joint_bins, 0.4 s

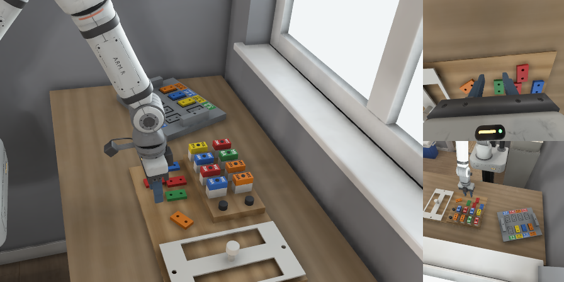R joints 4 31 125 1 18 -5, 502 -33 48, 9 0 -100, 0 100 0, 40. Torso joints 503. Camera 309 -837 776, 31 76 -57, 94 -32 7

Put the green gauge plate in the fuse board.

125 129 117 126 138 135 93 128
